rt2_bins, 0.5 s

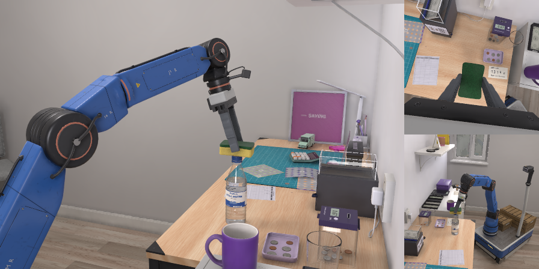R 1046 129 247, 23 -20 -95, -65 -76 0, 58. Camera 475 -866 536, 41 89 -22, 91 -42 0

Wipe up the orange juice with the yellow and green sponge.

0 128 128 123 128 128 128 143
